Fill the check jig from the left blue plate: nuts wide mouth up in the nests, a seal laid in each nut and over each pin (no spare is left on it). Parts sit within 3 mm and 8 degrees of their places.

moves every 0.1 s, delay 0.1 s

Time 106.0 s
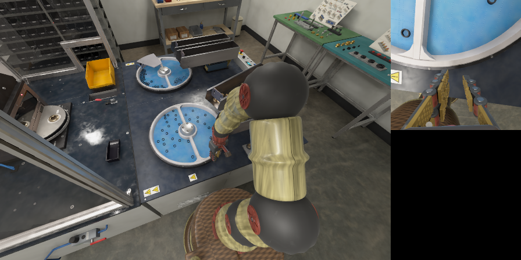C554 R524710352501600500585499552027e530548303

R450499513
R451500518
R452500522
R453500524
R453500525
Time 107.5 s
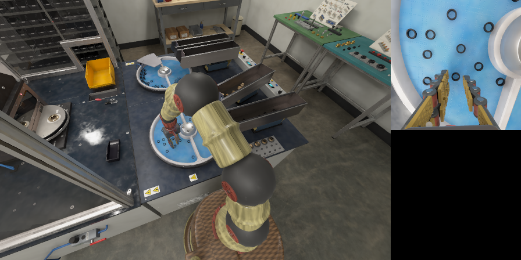C554 R463716377500600500586500552027e499565321

hold
hold
hold
R502498500
hold
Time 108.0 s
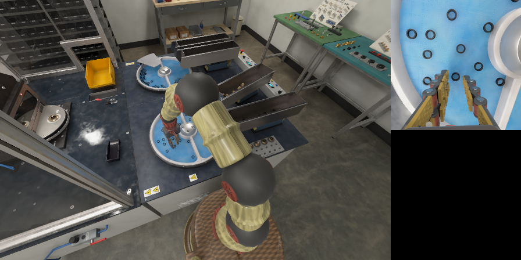C554 R463716378500600500586500552027e498565321

hold
hold
R501504499
R500510499
R500511499
R501507499
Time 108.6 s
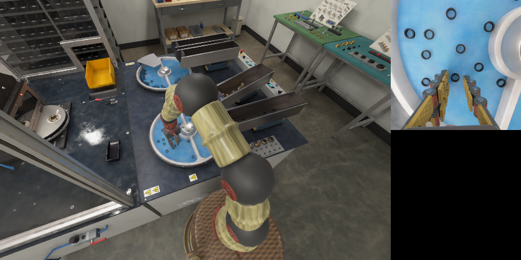C554 R462719378500600500586500552027e498567323

R501503499
hold
hold
R502499499500500500486
hold
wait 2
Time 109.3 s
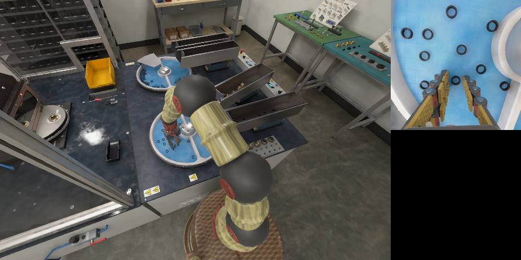C554 R462721378500600500586500552027e497568323

hold
hold
hold
hold
R500498500500500500497
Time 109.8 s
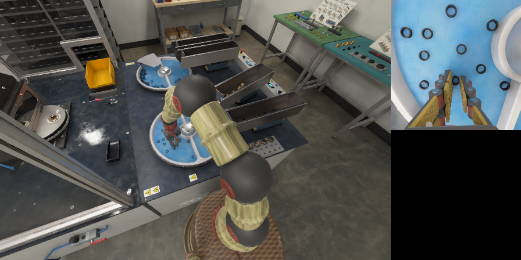C554 R463721378500600500586500552013e497568323

hold
R501496500
R502486499
R504475498
R509473495
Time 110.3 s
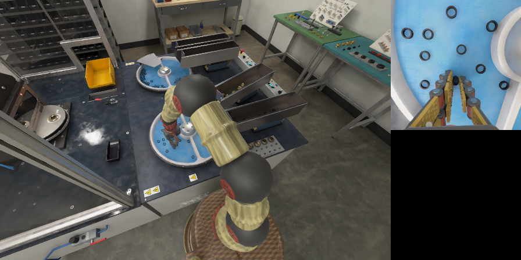C554 R463719377500600500586500552011e498567322

R513478494
R509488496
hold
hold
hold
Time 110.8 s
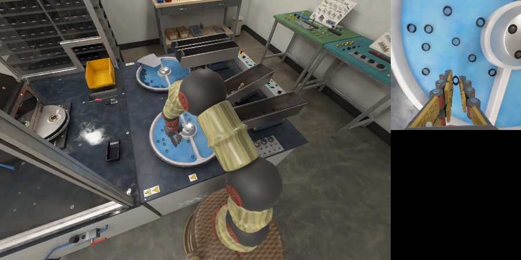C554 R466711376500600500586500551011e501561318

hold
R502497499
R502497499
R502497498
R502497498
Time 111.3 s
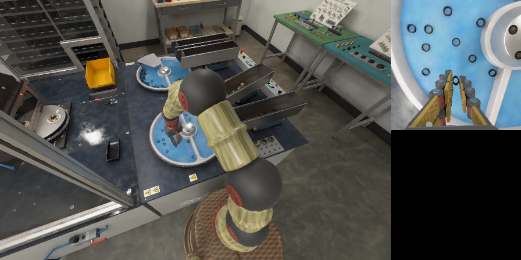C554 R466710376500600500586500552011e502561318

hold
hold
R515498494500499500500
R530498489
R542497484500498501500
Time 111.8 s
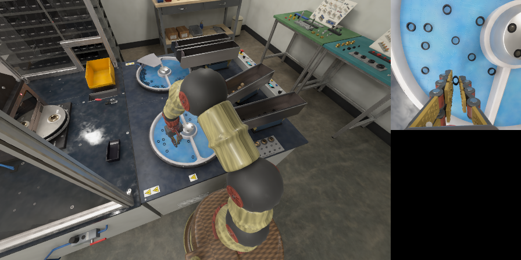C554 R469710375500600500585500552011e503560317

R548497481
R551497479500498500500
R550497480500497499500
R550498480500497499500
R551498482500498499500
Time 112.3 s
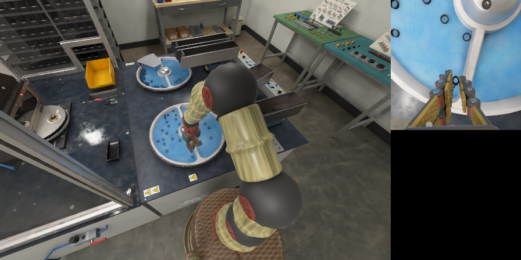C554 R493709365499600500583501555011e516553311

R552498483499498499500
R553498485499497499500
R553499489
R554500493500498499500
R554501496500498499500
